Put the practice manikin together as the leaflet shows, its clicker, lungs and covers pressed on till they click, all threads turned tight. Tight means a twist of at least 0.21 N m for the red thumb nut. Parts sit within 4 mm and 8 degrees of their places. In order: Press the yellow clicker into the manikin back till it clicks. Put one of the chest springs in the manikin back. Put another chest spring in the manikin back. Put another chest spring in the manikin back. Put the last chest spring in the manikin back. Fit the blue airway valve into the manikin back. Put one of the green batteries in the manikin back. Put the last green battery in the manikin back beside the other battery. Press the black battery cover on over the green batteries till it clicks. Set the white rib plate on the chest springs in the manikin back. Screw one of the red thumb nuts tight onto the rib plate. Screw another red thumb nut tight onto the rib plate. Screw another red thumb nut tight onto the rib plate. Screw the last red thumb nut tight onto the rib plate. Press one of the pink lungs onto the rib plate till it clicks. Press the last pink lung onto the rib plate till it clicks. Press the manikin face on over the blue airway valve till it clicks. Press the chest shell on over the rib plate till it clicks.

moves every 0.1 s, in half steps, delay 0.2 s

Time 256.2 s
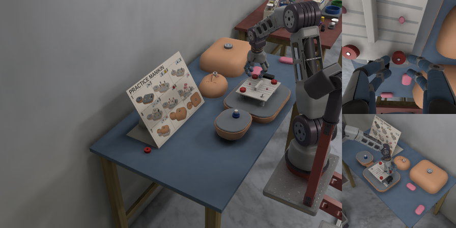C537 R596748666508598518409500542037t518474646i518527647m482526647r482474646e611636576

hold
R500500498500502500500t500503500i500496500m500496500r500503500
R500500498500504500500t500507500i500493500m500493500r500507500
R500500500500506500500t500510500i500490500m500490500r500510500
R502500500500510500500t500505500i500495500m500495500r500505500
R502500498500526500500t500499500i500500499m500495500r500505500
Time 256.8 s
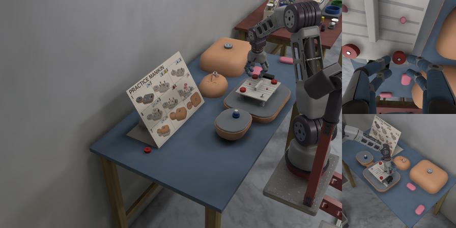C537 R596748666508598518409500542032t518476646i518524647m482523647r482476646e611636576

R505502497500548500500t500505498i500492497m500494498r500505498
R507502495500576500500t500514495i500479492m500483493r500517493
R508500493500598500500t500523490i500469486m500473486r500527486
R506500491500608500500t501524489i500466484m500475486r500525486
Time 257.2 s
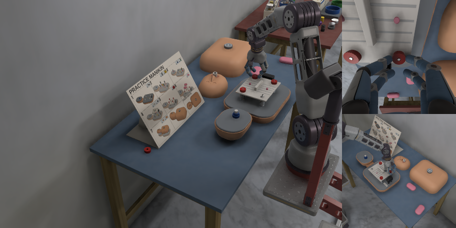C537 R597748665511598516418500558026t518479647i518521647m482516646r482483646e610637577

R506500489502610502500t501524489m500482490r500518490
R503500488502610502500
R501500488500610500500
R498500489500610500500
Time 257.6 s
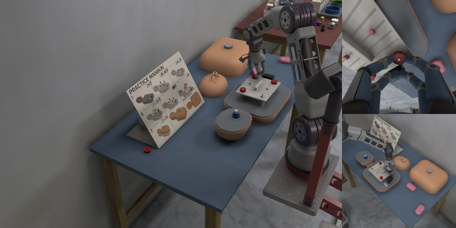C537 R598749663519598505476500597023t519481646i518520646m482505641r482494641e608639580

R496500489502610500500
R494500490502610500500
R493500492500610502500
R491500494500612502500
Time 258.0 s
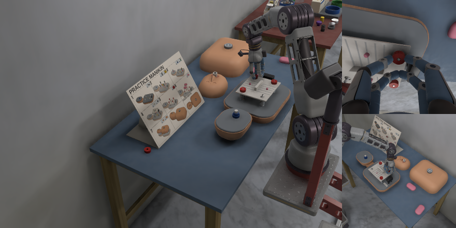C537 R598749660517598490550500586023t519481646i518519646m482505641r482494641e608642585

R491500496500612500500
R490500498502610500500
R490500500502610500500
R489500502502612500500
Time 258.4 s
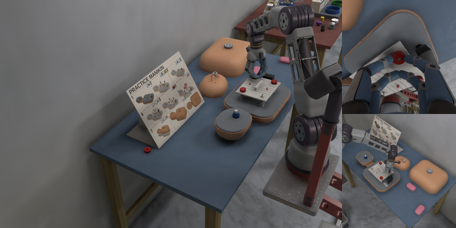C537 R595749659505598480596500526023t519481646i518519646m482505641r482494641e610643588

R491500504500608500500
R493500503500586502500
R494502499500560502500
R495502497500534500500
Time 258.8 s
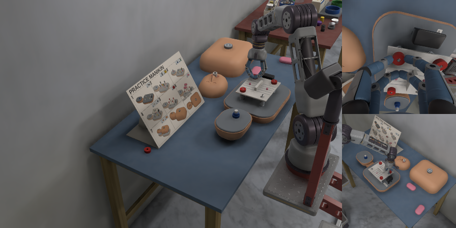C537 R593748660491598483588500453022t518481646i518518646m482505641r482494641e613642587

Ri501472487m500483491r500516492
R493508492t499515494i500476489m500487494r500513494
Ri500475488m500486493r500514493
R493508492
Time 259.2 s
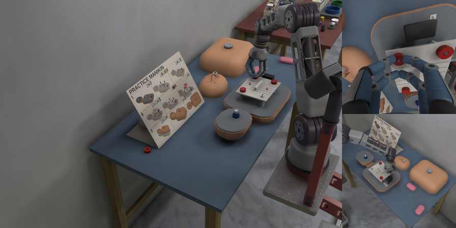C537 R593748661487598487572500430013t519486644i518515645m482505641r482494641e614641585

R497504495t499509496i500483493m500493497r500507497
R500500500t500497500i500498499m500509502r500492502
Rt500489502i500510502m500520505r500481505
R498500500498498502500t500487502i500512501m500520504r500480504
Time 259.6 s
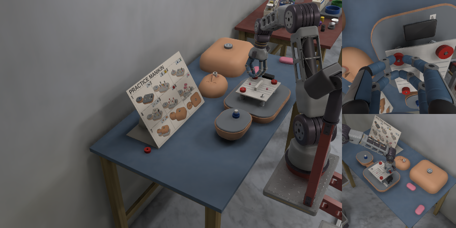C537 R593747661487598487571500430013t519486645i518515645m482505642r482494642e614641585

R497502497500488502500t500487502i500514502m500515503r500485503
R497504495500476500500t500494501i500507501
R497506493500466500500t500499500i500502500
R499506494500464500500i500499500
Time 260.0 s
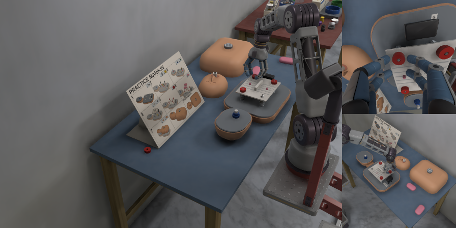C537 R592748660487598485575500434038t519473646i518527647m482525646r482475646e614642586

R501504496500474500500t500502500
hold
R500502500
hold
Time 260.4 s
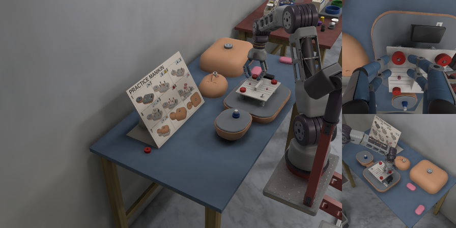C537 R592749659490598483587500450038t519473647i518527647m482526647r482474646e613642586

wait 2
Rt500504500i500496500m500496500r500503500
Rt500507500i500493500m500493500r500507500
Rt500510500i500490500m500490500r500510500
Rt500505500i500495500m500495500r500505500
Rt499500500i500499500m500495500r500505500
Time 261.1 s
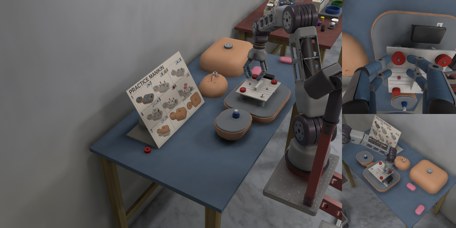C537 R592749659490598483587500450031t519477647i518524647m482523647r482476646e613642587

Rt500506498i500492497m500494498r500505498
Rt500515494i500479492m500482493r500517493
Rt500524490i500469485m500473486r500527487
Rt500525489i500466484m500475486r500525487
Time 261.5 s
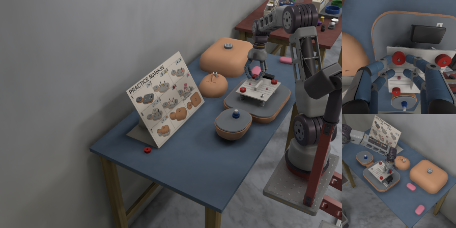C537 R592749659490598483587500450026t518479647i518521647m482516646r482483646e613642587

Rt500525489i500466483m500482490
R500500498500502500500
R500500500500504500500
R500500500500512500500
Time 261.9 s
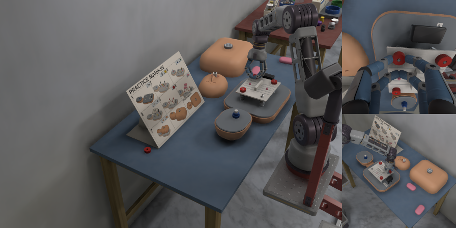C537 R592749659490598483587500450023t519481647i518520646m482505642r482494642e613642587

R500500502500524500500
R498500502500536500500
R497500503500548500500
R497500503500556500500
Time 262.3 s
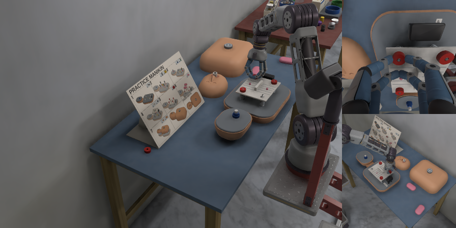C537 R592749659488598484580500441023t518481647i518519646m482505642r482494642e613642586

R497500503500558500500
R497500503500556500500
R493500503500552502500
R494500501500538502500t501525488i499468484
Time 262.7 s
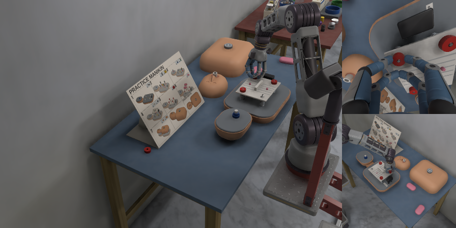C537 R592749661484598489554500416021t518481647i518518646m482505642r482494642e614641585

R494500499500520500500
hold
hold
R490498498t499518493i499476490m500486493r500514493
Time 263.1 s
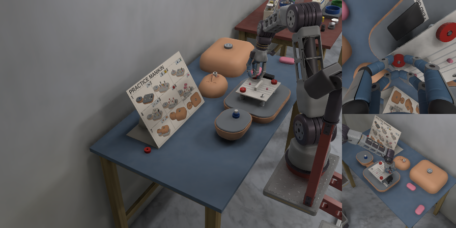C537 R592749662482598493535500406019t519483646i518517646m482505642r482494642e615640584

R490496498t500506498i500491497m500495498r500505498
Rt500499500i500500501m500501500r500499500
R491496496i500501500
hold
R494494499t500501500i500499499m500500499r500499500
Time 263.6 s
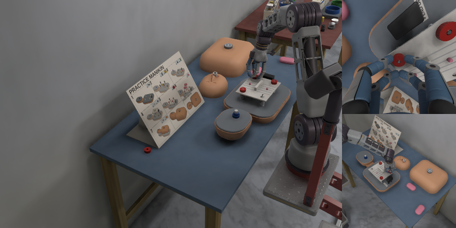C537 R592749662482598493535500406024t520480647i518520647m482506642r482493642e615640583

R493478496t499499499i500501499m500502500r500498500
R484460488500496502500t499495499i500505499m500511502r500489502
R460456469502488500500t499491499i500510500m500518504r500483503
R433470449504476501500t499493500i500508500m500518503r500483503
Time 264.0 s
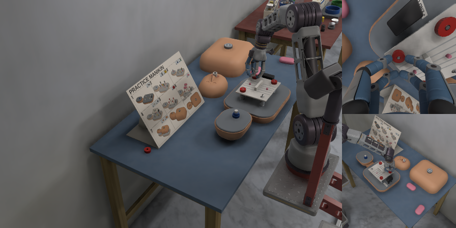C537 R590746661482598493534500406026t519479647i518521646m482508642r482491642e615639582

R423480438508458502500i500504501m500513503r500488503
R428488443511442505500
R439492452511434505500m500504501r500496501
R447496460512432503500
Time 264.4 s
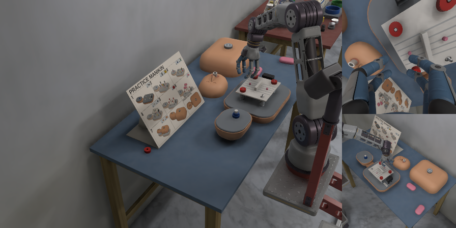C537 R578740651482598493554504416042t518471646i518529646m482526646r482474646e611635574

R455498463512430503500
R456496466511430505500
R456496466511432505500
R456496468511432505500
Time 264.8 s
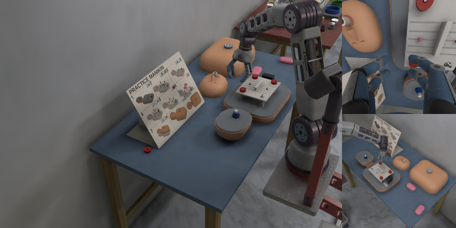C537 R567739642483598493587512452042t518471646i518529647m482529647r482471647e608633568

R458496468512432503500
R458498468512430503500
R456498466511430505500
R456498466509432504500
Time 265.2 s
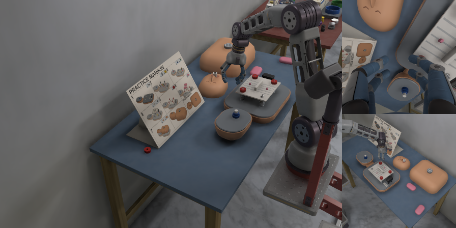C537 R558738636484598494599516498042t518471646i518529647m482529647r482471647e606632564

R458496466510432502500
R458496466510430502500
R456496466511430505500
R456496466509432504500
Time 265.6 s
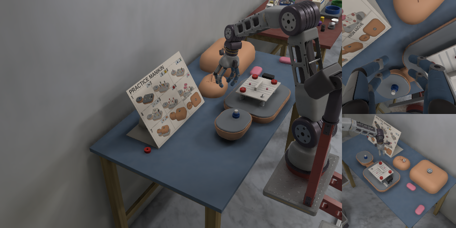C537 R549737629485599493587517546042t518471646i518529647m482529647r482471647e603631561

R456496466509432504500
R456498468509432504500
R456496468509430504500
R458496468509430504500
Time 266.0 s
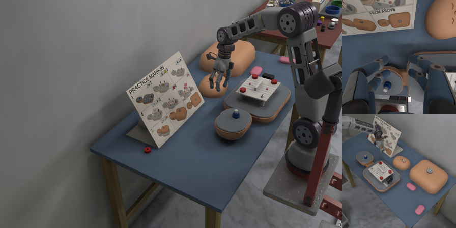C537 R540737622485599493554514583042t518471646i518529647m482529647r482471647e601631558

R458496466509432504500
R456498466509432504500
R456496466509430504500
R458498466510430502500
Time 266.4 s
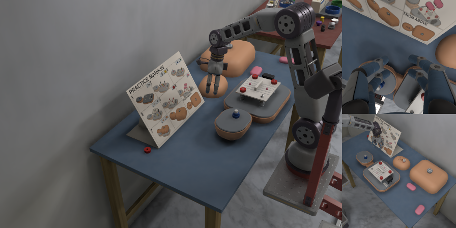C537 R532736615486599493509508599042t518471646i518529647m482529647r482471647e598631556

R458496466510432502500
R456498466509432504500
R456496468507430504500
R456498468507430504500
